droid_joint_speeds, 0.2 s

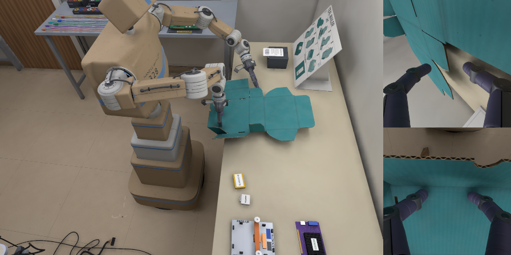R joints 95 -9 -117 76 -64 5 85, 395 -35 814, 7 0 -100, -2 100 0, 59, tips 0 -37 147, 0 39 147. L joints 69 39 -100 57 -8 37 35, 565 202 841, 39 -79 -47, 24 58 -78, 47, tips 0 32 146, 0 -32 147. Torso joints 484. Base. Camera 471 -892 1822, -17 61 -78, 98 16 -9

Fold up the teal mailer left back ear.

[0.00, 0.00, 0.00, 0.00, -0.01, 0.00, 0.01, 0.52, 0.000, 0.002, -0.006, 0.000, 0.000, 0.000, 0.00, -0.01, 0.00, 0.02, 0.00, -0.03, 0.00, 0.62, 0.000, 0.000, 0.000, 0.000, 0.000, 0.000, 0.000, 0.000, 0.000, 0.00]
